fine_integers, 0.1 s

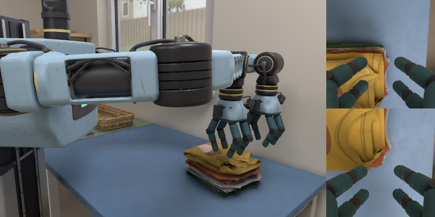R 485 15 146, 0 0 -100, 58 -81 0, 34, tips 18 -25 131, 19 25 131, -19 25 131, -19 -25 131. L 605 103 146, 0 0 -100, 59 -81 0, 34, tips 19 25 131, 19 -25 131, -19 -25 131, -19 25 131. Base. Camera 333 -651 392, -3 98 -21, 100 3 1
48537,1456,14647,-29869,-9642,-56,3379,1833,-2477,13096,1857,2522,13123,-1857,2494,13115,-1857,-2456,13092,60519,10291,14574,-29847,-9718,62,3415,1874,2543,13142,1857,-2492,13127,-1857,-2528,13128,-1857,2519,13082,0,0,0

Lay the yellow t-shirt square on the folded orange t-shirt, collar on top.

48296,1757,14390,-29866,-9646,-52,3169,1833,-2377,13096,1857,2422,13123,-1857,2394,13115,-1857,-2356,13092,60101,10791,14105,-29842,-9720,65,2712,1874,2043,13042,1857,-1892,13027,-1857,-1928,13028,-1857,2019,12982,2,-7,-2
